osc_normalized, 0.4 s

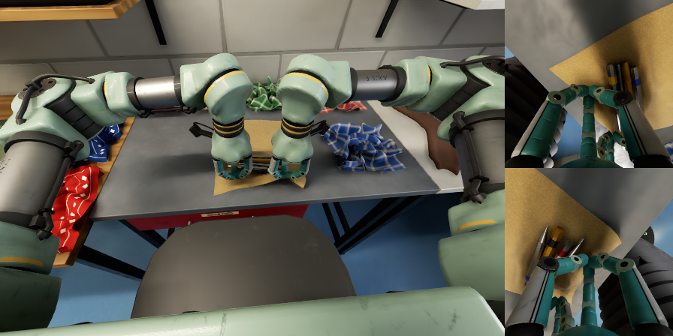R 387 -116 812, 0 0 -100, -100 7 0, 0, tips 0 -9 143, 4 4 141, -6 4 142. L 399 15 813, 0 0 -100, 100 4 0, 0, tips 0 8 147, 7 -4 147, -7 -4 147. Base. Head -5 51. Camera 101 -7 1208, 62 -5 -78, -8 -100 0

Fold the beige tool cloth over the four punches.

[0.000, 0.004, -0.012, 0.000, 0.000, 0.000, 0.78, 0.000, 0.000, 0.000, 0.000, 0.000, 0.000, 0.000, 0.000, 0.000, -0.031, 0.007, -0.012, 0.001, 0.001, 0.059, 0.71, 0.000, 0.066, 0.005, 0.063, -0.033, 0.005, -0.058, -0.038, 0.005, 0.000, 0.000, 0.000, 0.000, 0.000]
